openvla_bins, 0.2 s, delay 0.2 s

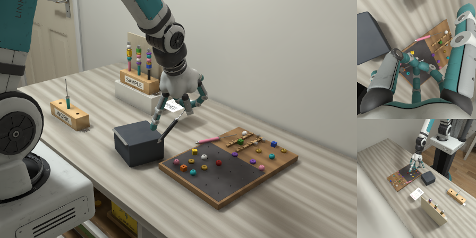R 25 -32 1046, 22 63 75, 75 39 -54, 1, tips 0 -6 132, 104 -34 137, 8 8 132, -5 7 133, -104 -34 137. Base. Camera 622, 3 -89 -46

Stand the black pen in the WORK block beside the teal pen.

119 123 131 134 125 120 0 128 128 128 128 128 128 128 127 128 128 127 128 128 128 128 128 128 128
